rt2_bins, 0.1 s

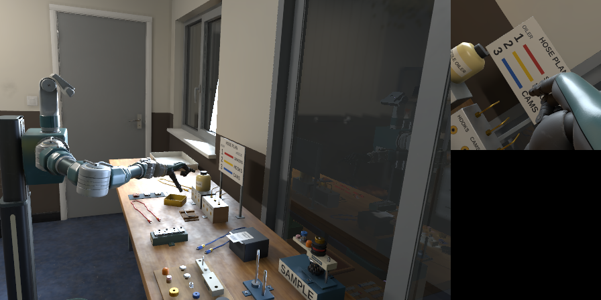R 618 -177 199, 69 -2 -72, 65 46 61, 72, tips 15 -12 123, 16 105 124, 6 44 75, -10 40 66, -22 39 60. Base. Camera 191 -1567 653, 40 90 -20, 92 -39 5

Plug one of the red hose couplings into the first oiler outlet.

0 126 129 125 127 131 126 66 128 130 128 127 126 128 128 128 128 128 128 128 128 128 128 128 128 128
